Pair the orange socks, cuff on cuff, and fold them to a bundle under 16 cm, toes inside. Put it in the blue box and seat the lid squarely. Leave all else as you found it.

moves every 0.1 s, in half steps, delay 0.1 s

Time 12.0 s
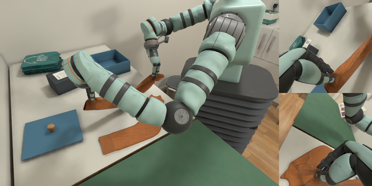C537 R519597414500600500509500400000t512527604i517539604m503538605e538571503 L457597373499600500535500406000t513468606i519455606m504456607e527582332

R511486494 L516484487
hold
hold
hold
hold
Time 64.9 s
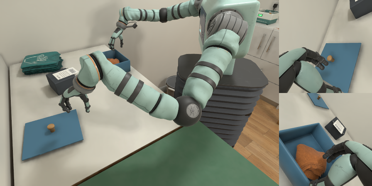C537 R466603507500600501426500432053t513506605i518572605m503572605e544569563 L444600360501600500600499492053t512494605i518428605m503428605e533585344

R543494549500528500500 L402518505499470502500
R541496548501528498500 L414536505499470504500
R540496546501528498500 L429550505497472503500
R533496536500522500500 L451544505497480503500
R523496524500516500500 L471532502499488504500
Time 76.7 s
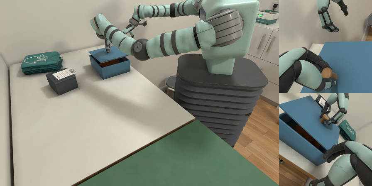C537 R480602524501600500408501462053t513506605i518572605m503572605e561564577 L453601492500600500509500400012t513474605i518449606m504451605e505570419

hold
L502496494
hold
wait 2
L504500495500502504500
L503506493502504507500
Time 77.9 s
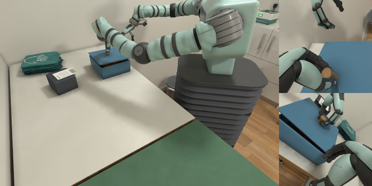C537 R480602524501600500408501462053t513506605i518572605m503572605e561564577 L453604491495600501506501400012t513475605i518449606m504451605e506574417

L504502501
L503500503
L504498506
L504498501502500501500
L503500497504500500500
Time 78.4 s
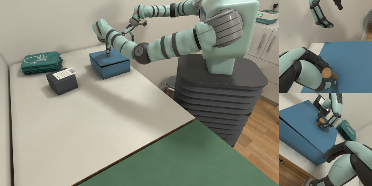C537 R480602524501600500408501462053t513506605i518572605m503572605e561564577 L453606492495600501506502400012t513475605i518449606m504451605e506574418

L502502494505500498500
L503502493504500500500
L502502494
L501502496502500501500
hold
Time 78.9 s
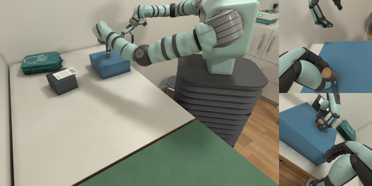C537 R480602524501600500408501462053t513506605i518572605m503572605e561564577 L453608492495600505506505400012t513475605i518449606m504451605e507576417

L501500496
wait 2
Lt500495499i500504499m500502499
L501496496t500501500i500501500m500500501
Li500499500m500499500
Lt500502500i500498500m500498500
Lt500502500i500498500m500497500
L503494497t500503500i500497500m500497500
L503480497t500507500i500492500m500490500
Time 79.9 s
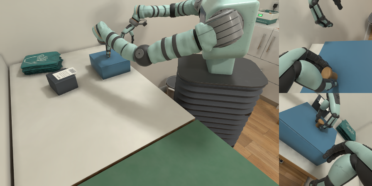C537 R480602524501600500408501462053t513506605i518572605m503572605e561564577 L453608492495600505506505400017t513477605i518446606m504449606e507576417

L503462497t500511499i500488499m500486499
L506442496t499511499i499487499
L510426491499500497500t499507499i500492499m500490499
L522422483496500494500m500495500e479466483
L531426476494500493500t500501500e477466470
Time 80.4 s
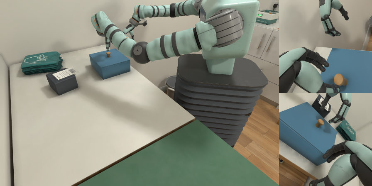C537 R480602524501600500408501462053t513506605i518572605m503572605e561564577 L454594490497600504506504400043t513489604i518432605m504434605e505572416

L531442476494500493500
L524460482495500496500
L513478490
L506492496499502497500
hold
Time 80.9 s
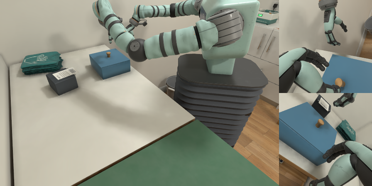C537 R480602524501600500408501462053t513506605i518572605m503572605e561564577 L460583486500600500506500400045t513489604i518432605m504432605e501567410

hold
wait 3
L501496498
hold
hold
hold
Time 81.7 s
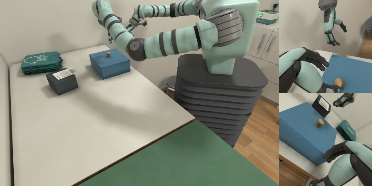C537 R480602524501600500408501462053t513506605i518572605m503572605e561564577 L460584486501600500506500400045t513489604i518432605m504432605e501566410

hold
hold
hold
hold
hold
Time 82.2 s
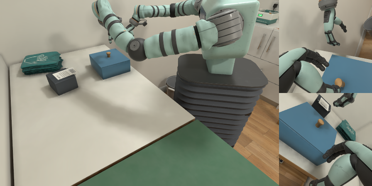C537 R480602524501600500408501462053t513506605i518572605m503572605e561564577 L460584486501600500506500400045t513489604i518432605m504432605e501566410

hold
hold
hold
hold
hold
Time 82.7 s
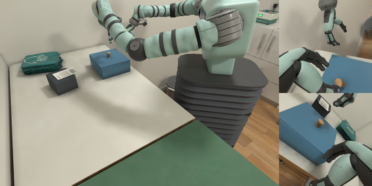C537 R480602524501600500408501462053t513506605i518572605m503572605e561564577 L460584486501600500506500400045t513489604i518432605m504432605e501566410

done
